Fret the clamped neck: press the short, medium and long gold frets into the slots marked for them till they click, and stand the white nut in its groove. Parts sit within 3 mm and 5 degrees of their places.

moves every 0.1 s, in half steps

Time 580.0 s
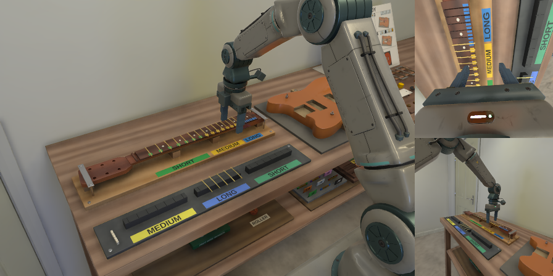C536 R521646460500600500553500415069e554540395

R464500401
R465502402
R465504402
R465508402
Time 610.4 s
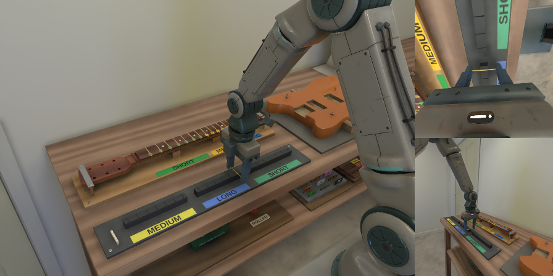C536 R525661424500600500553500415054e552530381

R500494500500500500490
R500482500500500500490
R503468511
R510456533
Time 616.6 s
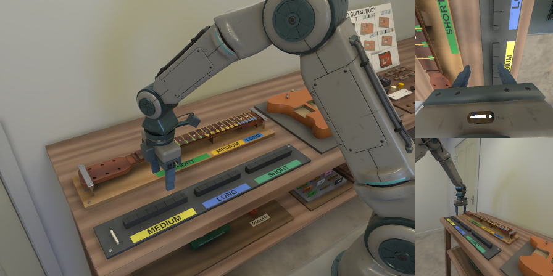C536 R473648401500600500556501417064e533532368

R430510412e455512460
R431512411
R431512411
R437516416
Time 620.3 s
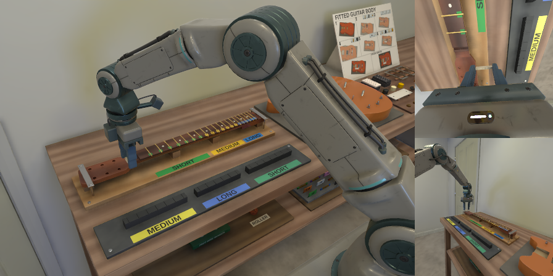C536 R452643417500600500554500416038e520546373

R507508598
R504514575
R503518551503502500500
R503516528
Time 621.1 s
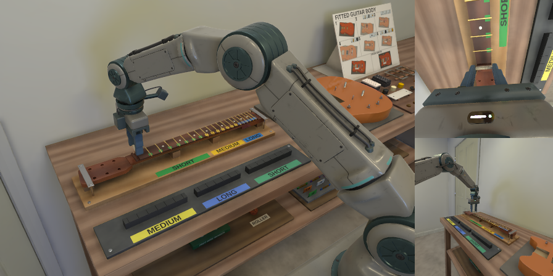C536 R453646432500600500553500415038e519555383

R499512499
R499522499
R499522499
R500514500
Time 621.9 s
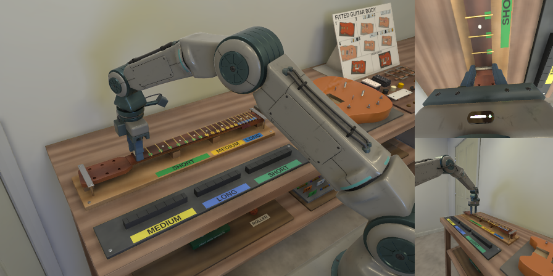C536 R453652432500600500553500415038e518557384

hold
hold
R500502500500500500540
R500500500500500500540
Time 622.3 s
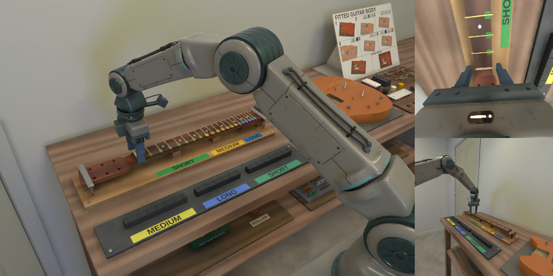C536 R453652432500600500553500415071e518557384

R500498500500500500524
R500496500
R500484500
R500470500
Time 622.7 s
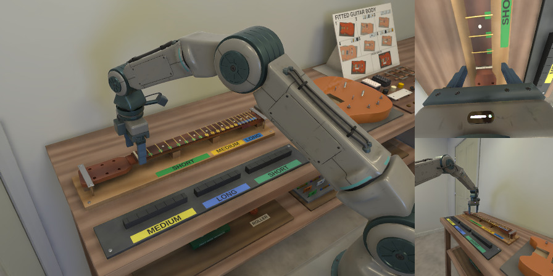C536 R453650432500600500553500415080e518557384

R503454497
R507442493
R511430483
R517424475
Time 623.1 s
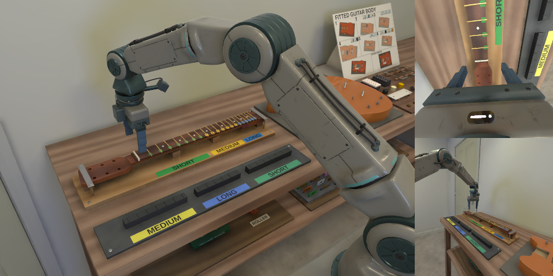C536 R455637430500600500553500415080e521551381

R519428470
R517438472
R513454476
R511468483
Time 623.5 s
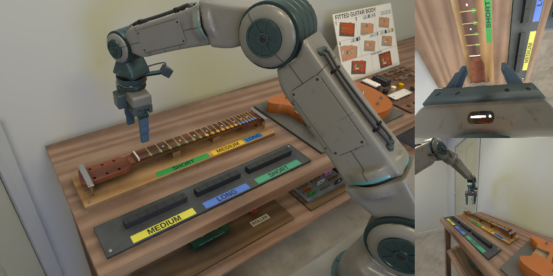C536 R458626424500600500553500415080e526542376

R507484490
hold
hold
hold
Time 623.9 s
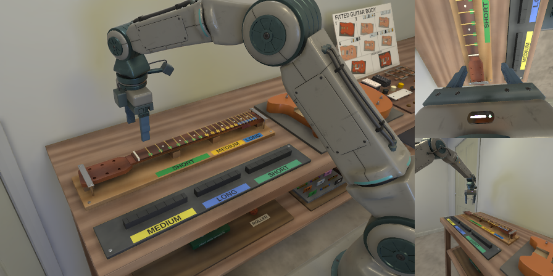C536 R458624423500600500553500415080e528540375

hold
hold
hold
hold
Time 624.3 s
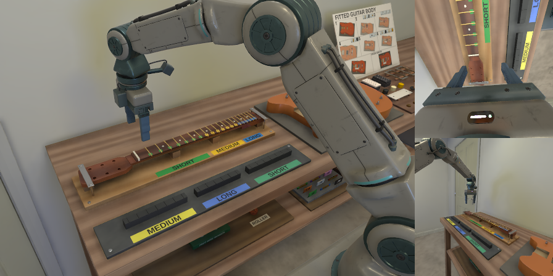C536 R458624423500600500553500415080e527540375

hold
hold
hold
hold
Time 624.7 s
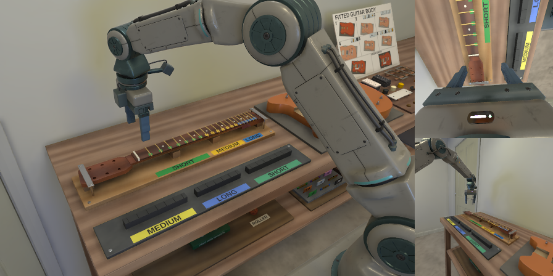C536 R458624423500600500553500415080e527540375

done
